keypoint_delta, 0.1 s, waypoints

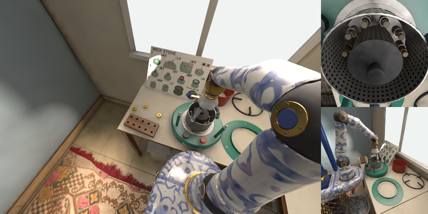R 217 554 334, 1 100 0, 75 -1 66, 142, tips 0 -80 147, 69 40 147, -69 40 146. Base. Camera 1514, 0 83 56, 100 1 0

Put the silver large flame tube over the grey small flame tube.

R501499501499500499500501499t500499500i500500500m500500501 B500500500
